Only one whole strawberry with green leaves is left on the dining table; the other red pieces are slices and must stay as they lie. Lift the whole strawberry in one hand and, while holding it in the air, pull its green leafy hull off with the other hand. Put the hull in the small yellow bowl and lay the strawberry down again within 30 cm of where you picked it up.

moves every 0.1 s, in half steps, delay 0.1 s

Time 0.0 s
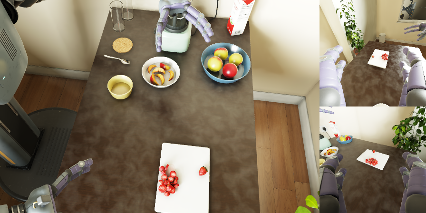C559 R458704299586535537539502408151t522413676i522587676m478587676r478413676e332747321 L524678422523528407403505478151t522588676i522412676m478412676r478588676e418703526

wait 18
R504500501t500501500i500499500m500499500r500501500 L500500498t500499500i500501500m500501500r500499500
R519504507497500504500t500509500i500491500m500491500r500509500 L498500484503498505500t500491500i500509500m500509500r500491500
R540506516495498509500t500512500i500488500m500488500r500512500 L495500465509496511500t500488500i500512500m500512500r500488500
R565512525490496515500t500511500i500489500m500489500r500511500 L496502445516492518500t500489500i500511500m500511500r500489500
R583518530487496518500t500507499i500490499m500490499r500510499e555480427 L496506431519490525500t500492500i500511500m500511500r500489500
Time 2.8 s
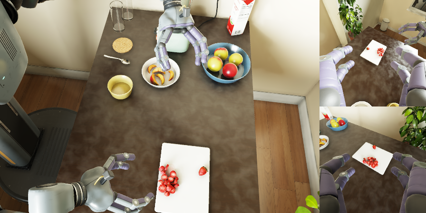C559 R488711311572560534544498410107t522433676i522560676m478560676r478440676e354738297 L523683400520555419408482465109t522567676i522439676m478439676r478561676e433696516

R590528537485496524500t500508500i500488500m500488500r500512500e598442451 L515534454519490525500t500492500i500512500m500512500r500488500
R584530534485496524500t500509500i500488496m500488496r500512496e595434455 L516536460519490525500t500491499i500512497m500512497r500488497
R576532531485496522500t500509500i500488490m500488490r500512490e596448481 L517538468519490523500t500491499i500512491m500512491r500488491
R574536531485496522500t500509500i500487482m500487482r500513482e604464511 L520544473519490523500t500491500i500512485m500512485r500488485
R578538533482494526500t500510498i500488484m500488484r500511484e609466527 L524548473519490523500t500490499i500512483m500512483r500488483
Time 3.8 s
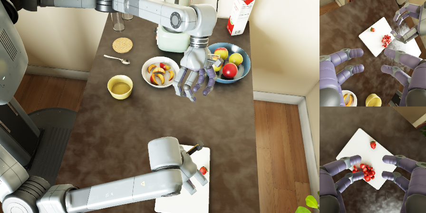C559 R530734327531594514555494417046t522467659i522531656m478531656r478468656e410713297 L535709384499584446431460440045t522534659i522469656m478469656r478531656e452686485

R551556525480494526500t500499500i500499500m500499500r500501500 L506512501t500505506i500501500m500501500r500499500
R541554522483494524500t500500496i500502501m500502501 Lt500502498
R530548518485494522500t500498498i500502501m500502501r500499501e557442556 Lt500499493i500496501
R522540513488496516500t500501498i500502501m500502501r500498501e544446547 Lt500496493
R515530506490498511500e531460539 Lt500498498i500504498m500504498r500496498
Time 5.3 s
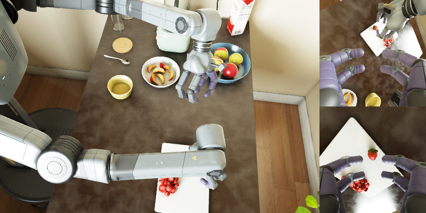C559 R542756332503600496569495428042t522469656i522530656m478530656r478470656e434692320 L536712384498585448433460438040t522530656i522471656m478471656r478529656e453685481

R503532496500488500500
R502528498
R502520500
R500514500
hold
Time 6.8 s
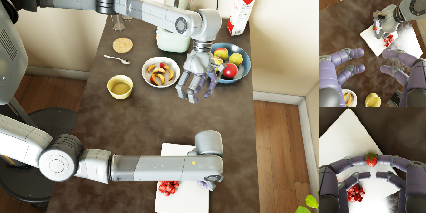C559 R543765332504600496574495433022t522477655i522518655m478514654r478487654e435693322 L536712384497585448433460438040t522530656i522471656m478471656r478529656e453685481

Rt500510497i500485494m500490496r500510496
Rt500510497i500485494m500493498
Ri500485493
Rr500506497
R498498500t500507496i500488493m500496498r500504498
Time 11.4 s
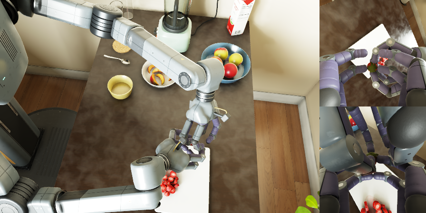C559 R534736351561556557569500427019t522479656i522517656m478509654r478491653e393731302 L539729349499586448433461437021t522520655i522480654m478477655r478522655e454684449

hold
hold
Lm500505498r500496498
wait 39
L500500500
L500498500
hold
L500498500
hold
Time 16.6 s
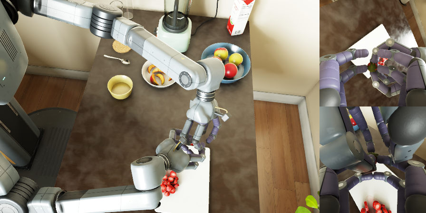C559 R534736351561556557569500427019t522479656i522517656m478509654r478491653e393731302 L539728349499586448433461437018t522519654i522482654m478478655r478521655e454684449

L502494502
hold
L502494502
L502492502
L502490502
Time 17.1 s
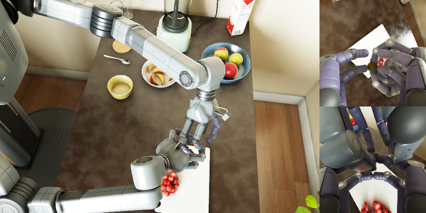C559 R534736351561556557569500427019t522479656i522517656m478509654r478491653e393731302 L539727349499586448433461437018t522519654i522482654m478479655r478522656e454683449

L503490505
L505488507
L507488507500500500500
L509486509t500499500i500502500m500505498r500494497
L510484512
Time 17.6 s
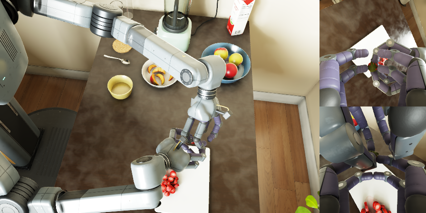C559 R534735351561556557569500427019t522479656i522517656m478509654r478491653e394731302 L540726349499585448433461437018t522519654i522482654m478479656r478522656e455683449

L512482514
Rt500504500i500494498m500498500r500502500 L510486512t500499500
Rt500502501i500500502m500502501r500497502 L512486512
Rt500503501i500505503m500506502r500494502 L509490509
Ri500505503r500494502
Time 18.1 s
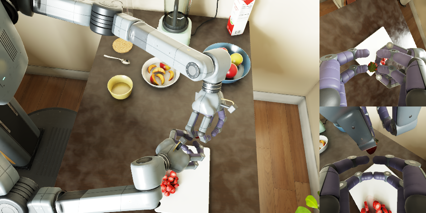C559 R534736351561556557568500427007t522484655i522510654m478510654r478490654e393731302 L543722353499585448433461437015t522517654i522483654m478479656r478522656e455680448

L500498500
hold
hold
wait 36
Rt500498500i500503500m500502500r500498500
Rt500489500i500511500m500510500r500489500
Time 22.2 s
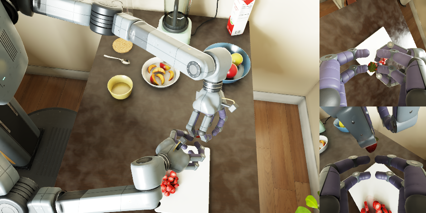C559 R534736351561556557568500427009t522486655i522514656m478515656r478485656e393731302 L544722353499585448433461437015t522517654i522483654m478479656r478522656e455679448

Rt500485502i500515500m500514500r500485500
Rt500488502
Rt500494501
hold
Rt500500499
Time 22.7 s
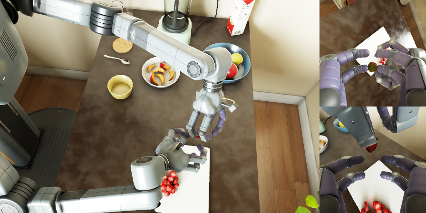C559 R534736351561556557568500427040t522470657i522529656m478529656r478471656e393731302 L544722353499585448433461437015t522517654i522483654m478479656r478522656e455679448

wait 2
L496504497
L493508493
L491514489
L490518486
L488522486
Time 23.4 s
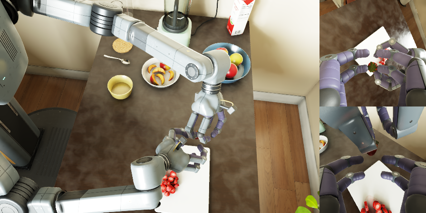C559 R534736351561556557568500427040t522471656i522530656m478529656r478470656e393731302 L542723352499585448433461437015t522517654i522483654m478479656r478522656e455680448

L490520488
L491514493
L493510495
hold
L498502500
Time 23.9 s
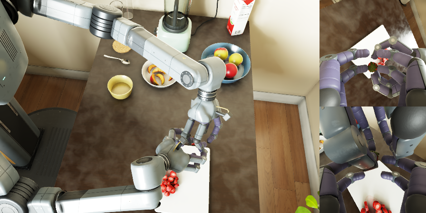C559 R534736351561556557568500427040t522471656i522530656m478529656r478470656e393731302 L540728349499585448433461437015t522517654i522483654m478479656r478522656e454683448

hold
L500500500
hold
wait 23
Rt500506500i500495500m500495500r500505500
hold
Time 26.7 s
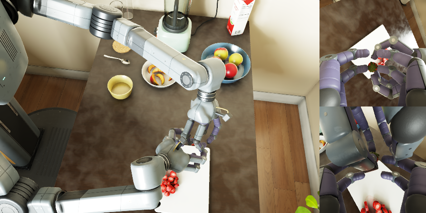C559 R534736351561556557568500427040t522471656i522530656m478529656r478470656e393731302 L540728349499585448433461437015t522517654i522483654m478479656r478522656e454684448

Ri500495500r500505500
Rt500502500i500495500m500495500r500505500
Ri500495500m500495500r500505500
Rt500502500i500495500m500495500r500505500
Rt500503500i500499500m500495500r500505500
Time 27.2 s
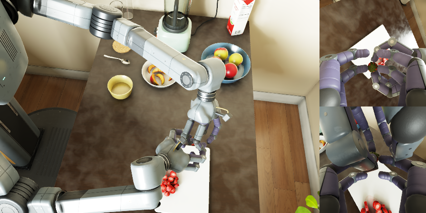C559 R534736351561556557568500427026t522477656i522522656m478522656r478478656e393731302 L540728349499585448433461437015t522517654i522483654m478479656r478522656e454684448

Rt500504499m500495500r500505500
Rt500499499i500500499m500495500r500505500
Rm500495500r500505500
Rt500498500m500495500r500505500
Rm500495500r500505500
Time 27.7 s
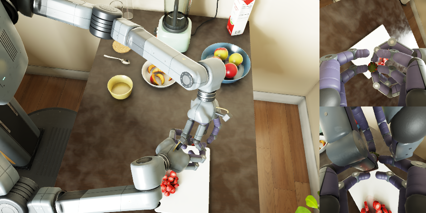C559 R534736351561556557568500427025t522478656i522522656m478515656r478485656e393731302 L540728349499585448433461437015t522517654i522483654m478479656r478522656e454684448

Rm500495500r500505500
Rm500495500r500505500
Rm500495500r500505500
Rt500504499i500497499m500498499r500502499
Rt500508497i500492496m500494495r500506495
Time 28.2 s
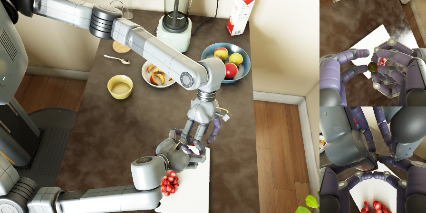C559 R534736351561556557568500427026t522477656i522522656m478508656r478491656e393731302 L540728349499585448433461437015t522517654i522483654m478479656r478522656e454684448

Rt500511495i500486493m500489491r500511491
Rt500511495i500484492m500487491r500513491
Rt500512494i500482491m500486491r500514491
Rm500486492r500514492
Rt500511494m500487492r500513492
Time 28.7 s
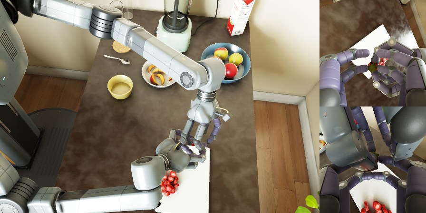C559 R534736351561556557568500427022t522481656i522522656m478507654r478492654e393731302 L540728349499585448433461437015t522517654i522483654m478479656r478521656e454684448

hold
hold
Rm500488491
Rr500512491
hold
Rm500489492
Rr500511492
hold
hold
Rm500490492r500510492
hold
hold
Rm500491493r500510493
Rr500509493
hold
hold
Rm500491494
Rm500492494
Rr500508494
hold
hold
hold
hold
Rt500511494m500493495
hold
Rr500507495
hold
Rr500507495
hold
hold
hold
Rm500494495
hold
Rr500506495
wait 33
L500496502
L502494502
Ri500481490 L504492503
Ri500482490 L503490505
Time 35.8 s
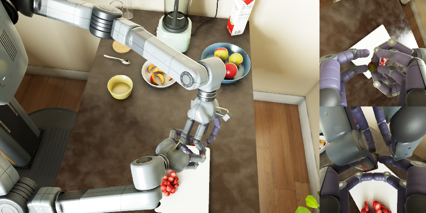C559 R534736351561556557568500427021t522481656i522522656m478508651r478492651e393731302 L540728349499585448433461437015t522517654i522483654m478479656r478521656e454683448

Rm500492496r500508496 L505488505
Rm500491496r500509496 L505488507
Ri500483491m500490496r500510496 L505488505
Rm500489496r500511496
Rm500488495r500512495
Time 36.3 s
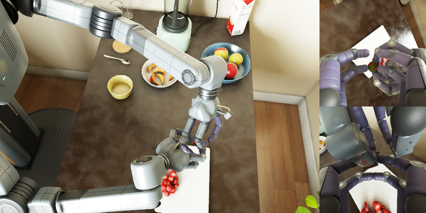C559 R534735351561555557568500427018t522482656i522519655m478508652r478492652e393731302 L541727349499585448433461437015t522517654i522483654m478479656r478521656e454683448

hold
Rm500487493r500513493
hold
hold
Rr500514492
hold
Rm500486492
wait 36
Ri500484492
hold
hold
hold
hold
hold
hold
hold
hold
hold
L498500500
Rt500508496i500488495m500489494r500511494 L496504499
Rt500503498i500496498m500496498r500504498
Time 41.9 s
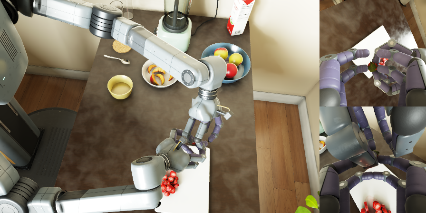C559 R534736351561556557568500427018t522482656i522519655m478507655r478492655e393731302 L541727349499585448433461437015t522517654i522483654m478479656r478521656e454683448

Rt500499500i500501500m500501500r500499500 L498500500
Rt500498500i500502500m500502500r500498500
Rt500496500i500504500m500503500r500497500
Rt500495500i500505500m500504500r500496500
Rt500489500i500512500m500517500r500483500
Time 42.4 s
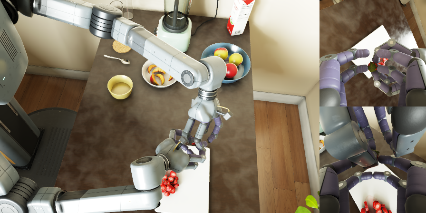C559 R534736351561556557568500427024t522479656i522522655m478510655r478490655e393731302 L540727349499585448433461437015t522517654i522483654m478479656r478521656e454683448

Rt500493500i500508501m500516501r500484501 Lr500495498
Rt500498500i500503501m500513501
Ri500497500
hold
hold
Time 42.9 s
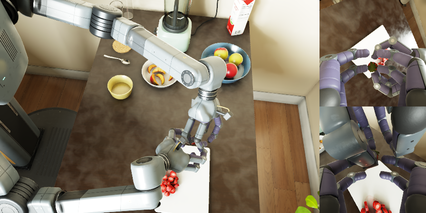C559 R534736351561556557568500427037t522473656i522528656m478526656r478474656e393731302 L540727349499585448433461437015t522517654i522483654m478479656r478521656e454683448

hold
L496500497
L495502495
hold
L498500500
hold
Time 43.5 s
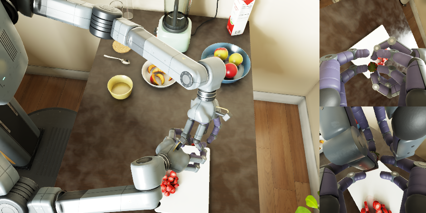C559 R534736351561556557568500427035t522473656i522527656m478527656r478473656e393731302 L540728349499585448433461437015t522517654i522483654m478479656r478521656e454683448

hold
hold
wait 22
L498498498
Rt500505500i500496500m500496500r500504500
Rt500506500i500495500m500495500r500505500
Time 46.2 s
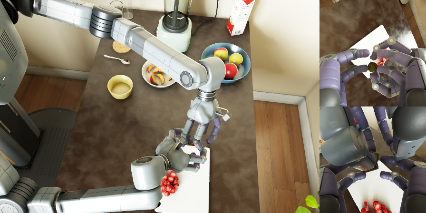C559 R534736351561556557568500427035t522473656i522527656m478527656r478474656e393731302 L539727348499585448433461437015t522517654i522483654m478479656r478521656e454684448

Ri500495500m500495500r500505500
Rt500503500i500495500m500495500r500505500
Rt500497500i500495500m500495500r500505500
Ri500500501m500495500r500505500
Ri500501500m500495500r500505500
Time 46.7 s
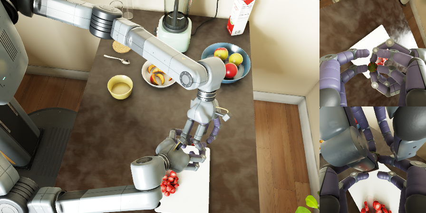C559 R534736351561556557568500427024t522477656i522520656m478519656r478481656e393731302 L539727348499585448433461437015t522517654i522483654m478479656r478521656e454683448

Rm500495500r500505500
Rm500495500r500505500
Rm500495500r500505500
Rm500495500r500505500
Rm500495500r500505500
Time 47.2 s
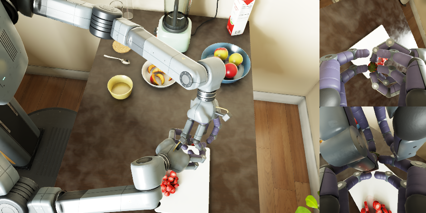C559 R534736351561556557568500427027t522475656i522522656m478512656r478489656e393731302 L539727348499585448433461437015t522517654i522483654m478479656r478521656e454683448

Rm500495500r500505500
Rt500507498i500494497m500495497r500505497
Rt500507500i500496500m500497500r500503500
Rt500508500i500499500
Rt500504499i500495498m500494497r500506497
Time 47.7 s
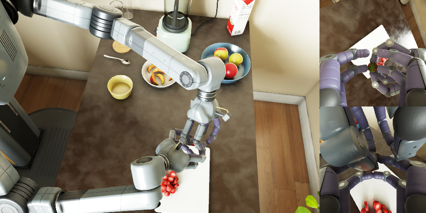C559 R534736351561556557569500427022t522479656i522520656m478508657r478492657e393731302 L540727348499585448433461437015t522517654i522483654m478479656r478521656e454683448

Rt500507496i500488494m500488492r500512492 L498498500
Rt500510493i500483490m500484488r500516488
Ri500484491
Rt500511495i500484492m500483490r500517490
Rt500511495
hold
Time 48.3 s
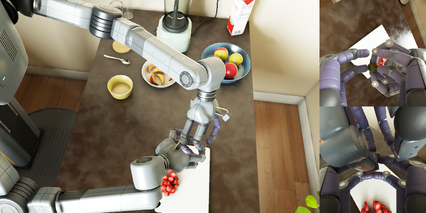C559 R534736351561556557569500427018t522481655i522519655m478507656r478493656e393731302 L539727348499585448433461437015t522517654i522483654m478479656r478521656e454683448

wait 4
L500498502
L502494502
L501492504
L503490505
L503490505
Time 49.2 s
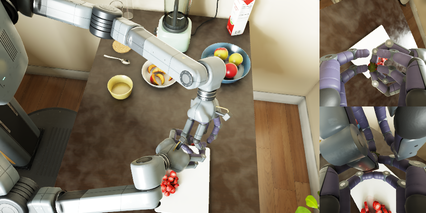C559 R534736351561556557569500427018t522482656i522518655m478507656r478493656e393731302 L540727348499585448433461437015t522517654i522483654m478479656r478521656e454683448

L503488505
hold
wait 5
L503490505
L505488507
L505486507
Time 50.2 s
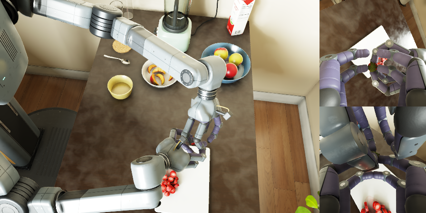C559 R534735352561556557569499427018t522482656i522518655m478507656r478493656e394731302 L540726349499585448433461437015t522517654i522483654m478480657r478521657e454683448

hold
hold
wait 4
L505486507
L505484507
L505484507
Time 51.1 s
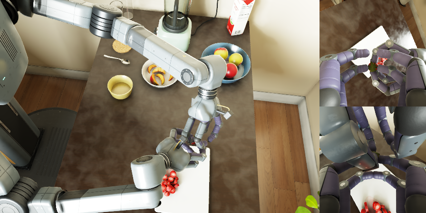C559 R534735352561556557569499427017t522482656i522518655m478507656r478493656e394730302 L540725349499585448433461437015t522517654i522483654m478480656r478521657e454683448

Rt500507496i500489495m500487492r500513492 L502494502t500499500i500502500m500505498r500494498
Rt500505497i500493498m500491495r500509495 Lt500498500
Li500503500m500505498r500495499
Lt500498499i500503499m500506497r500495498
Ri500492496 Lt500497499i500504499m500508497r500494498
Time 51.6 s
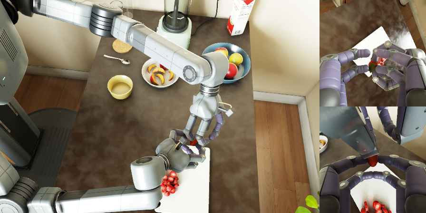C559 R534736351561556557568500427018t522482656i522519656m478507657r478493657e393731302 L541723350499585448433461437011t522516654i522485654m478482656r478517655e455681447

Lt500496499i500504498m500505498r500495498
Lt500499503i500501503m500500503r500499503
Lt500498502i500501503m500501503r500499503
Lt500497502i500502503m500502503r500498503
Lt500496501i500504501m500504501r500496501
